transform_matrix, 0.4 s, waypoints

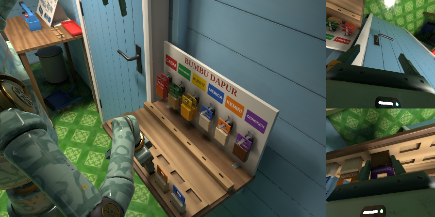R 374 -281 56, 30 0 -95, 1 100 0, 55. L 522 164 445, 18 14 -97, -16 98 11, 110. Base. Camera 98 -777 780, 44 63 -64, 82 -57 0
right matrix: -0.953 0.014 0.304 0.374 0.013 1.000 -0.005 -0.281 -0.304 -0.001 -0.953 0.056; gripper: 0.055
left matrix: -0.970 -0.160 0.181 0.522 -0.136 0.981 0.141 0.164 -0.200 0.112 -0.973 0.445; gripper: 0.110
base: 0.000 0.000 0.000

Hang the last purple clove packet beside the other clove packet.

right matrix: -0.952 0.015 0.306 0.406 0.014 1.000 -0.004 -0.287 -0.306 0.000 -0.952 0.110; gripper: 0.047
